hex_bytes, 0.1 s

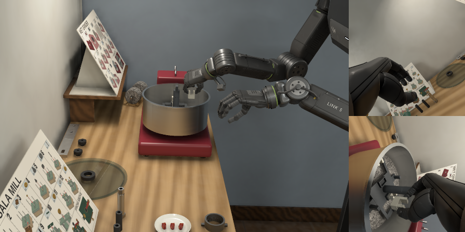R 91 573 1529, -1 80 60, -100 0 -2, 11, tips 12 23 104, 13 54 105, 5 38 52, -9 36 47, -18 35 43. L 170 493 1131, -57 82 -2, 82 57 2, 22, tips 12 -22 104, 18 -57 106, 3 -57 106, -11 -58 102, -23 -59 92. Base. Camera 795, 2 40 91, 100 -5 0

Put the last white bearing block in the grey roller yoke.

84B88F865800800800FFF8008008008008008008008008008008008008008008007FB800802800800800B8D800800800800800800800800800800800800800800800800800800
